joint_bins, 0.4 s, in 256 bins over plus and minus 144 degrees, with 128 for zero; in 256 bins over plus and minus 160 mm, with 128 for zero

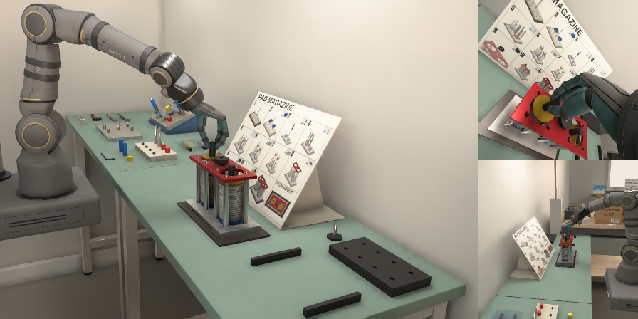R joints 21 1 -20 113 34 37 -55, 430 -221 1032, 4 -1 -100, 99 -14 4, 9, tips 12 29 104, 20 50 105, 5 50 106. Torso joints 525. Base. Camera -56 -1267 1340, 45 84 -29, 88 -47 3

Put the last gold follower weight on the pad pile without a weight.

128 129 128 130 132 126 124 0 129 128 128 128 128 128 128 128 128 128 128 128 128
